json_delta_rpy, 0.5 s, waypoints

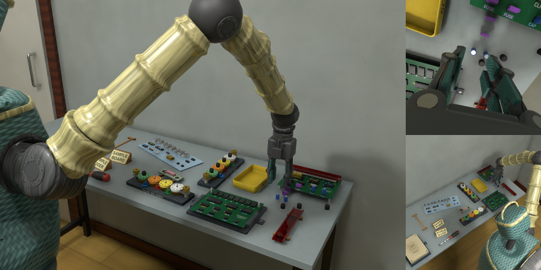R 638 -615 95, 0 1 -100, -6 -100 -1, 38. Base. Camera -483 -908 715, 82 43 -38, 46 -89 0

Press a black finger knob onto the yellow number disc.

{"arm": {"position": {"x": 37.8, "y": -160.8, "z": -16.8}, "rotation": {"roll": -0.5, "pitch": -0.3, "yaw": 1.4}}, "base": {"forward": -0.1, "left": 0.0, "turn_left": 0.0}}
